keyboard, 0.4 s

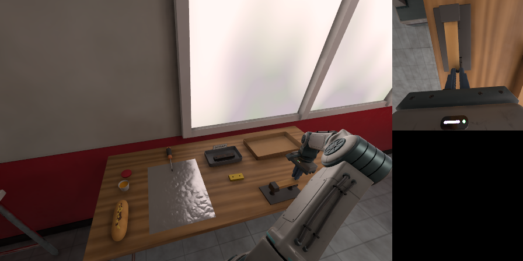R 502 669 554, 0 100 -2, -27 2 96, 8. Base. Camera 768, 0 57 82, 100 0 0

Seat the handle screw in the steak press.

> w3 x8
